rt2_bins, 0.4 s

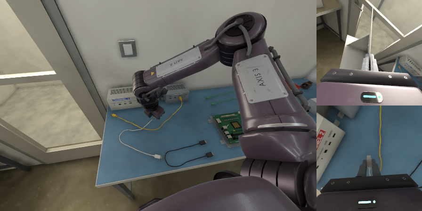R 511 -197 84, 19 -25 -95, -91 -41 -8, 15. L 438 571 378, 77 -3 -63, 25 -91 34, 3. Base. Head -25 46. Camera 128 -31 599, 63 -29 -72, -42 -91 0

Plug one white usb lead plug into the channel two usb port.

0 162 133 125 104 113 222 255 128 128 128 128 128 128 255 128 128 128 128 128
